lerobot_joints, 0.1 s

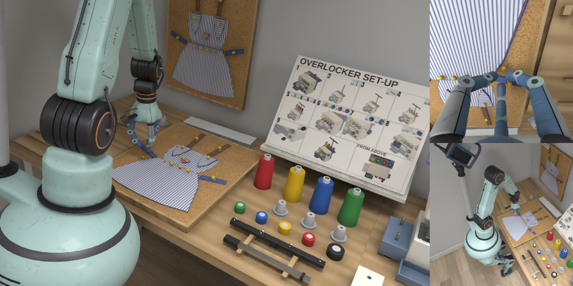R joints -16 14 136 -5 22 -37, 297 90 58, -1 0 -100, 53 85 0, 16, tips 0 -16 147, 14 8 147, -14 8 147. Torso joints 262. Base. Camera -525 -574 668, 78 40 -49, 50 -86 9
{"j1.pos": -15.6, "j2.pos": 14.0, "j3.pos": 136.0, "j4.pos": -5.5, "j5.pos": 22.3, "j6.pos": -37.5, "grip.pos": 11, "thumb_x.pos": 0.0, "thumb_y.pos": -15.9, "thumb_z.pos": 146.6, "index_x.pos": 14.2, "index_y.pos": 8.1, "index_z.pos": 146.7, "middle_x.pos": -13.8, "middle_y.pos": 7.8, "middle_z.pos": 146.8, "t1.pos": 262.0, "forward.pos": 0.0, "left.pos": 0.0, "turn_left.pos": 0.0}

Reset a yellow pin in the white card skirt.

{"j1.pos": -16.1, "j2.pos": 15.1, "j3.pos": 136.2, "j4.pos": -6.4, "j5.pos": 21.1, "j6.pos": -52.6, "grip.pos": 11, "thumb_x.pos": 0.0, "thumb_y.pos": -16.7, "thumb_z.pos": 147.1, "index_x.pos": 14.1, "index_y.pos": 8.0, "index_z.pos": 147.3, "middle_x.pos": -13.7, "middle_y.pos": 7.6, "middle_z.pos": 146.9, "t1.pos": 261.9, "forward.pos": 0.1, "left.pos": 0.0, "turn_left.pos": 0.0}
